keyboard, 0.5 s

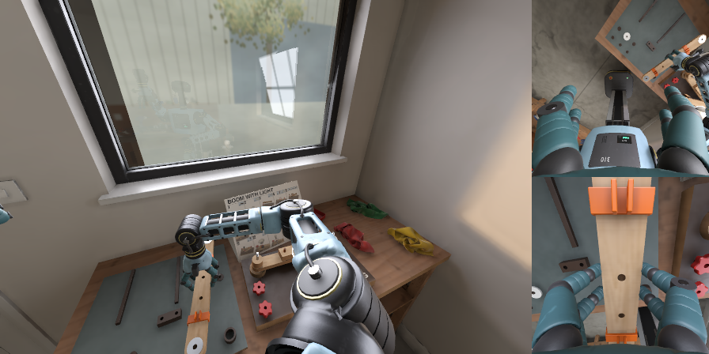R -214 581 385, 0 100 -1, 98 0 21, 43, tips 18 -28 130, 19 31 131, -19 31 131, -19 -28 131. L -341 121 105, 0 100 0, 46 0 89, 112, tips 19 66 131, 19 -66 131, -19 -66 131, -19 66 131. Base. Camera 1523, 0 44 90, 100 0 0

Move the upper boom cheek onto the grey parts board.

R> a25 f27 w18 q7 x15
